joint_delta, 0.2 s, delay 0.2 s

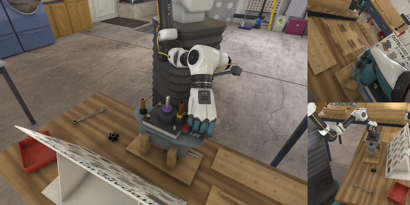R joints 18 4 91 -13 -75 27, 530 -306 166, 0 0 -100, 88 -47 0, 9, tips 18 30 107, 18 64 108, 7 43 73, -10 40 63, -22 40 56. Torso joints 450. Base. Camera 797 -609 562, -71 35 -61, 44 90 1

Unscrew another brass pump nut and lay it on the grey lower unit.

R504501513504486485500t500500500i500499500m500500501r500500502l500500503 B500500500
